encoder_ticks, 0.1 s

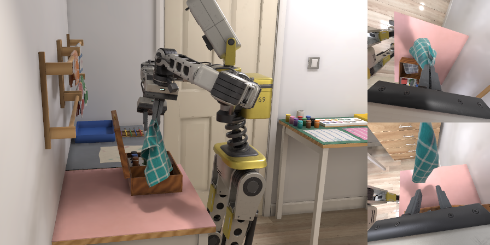R joints 91 36 -92 123 84 -47 -5, 357 42 298, 10 65 -75, 99 3 16, 36. L joints 113 61 -89 124 107 -91 -23, 363 196 381, 15 -13 -98, 99 3 15, 2. Torso joints 487. Base. Camera 572 1535 716, -22 -94 -25, -98 22 2
3085,2454,998,3451,3003,1508,1987,36,3331,2737,1039,3463,3262,1017,1782,2,487,0,0,2048

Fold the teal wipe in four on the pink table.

2996,2493,972,3456,2937,1604,1938,36,3331,2737,1039,3463,3262,1017,1782,0,487,0,0,2048
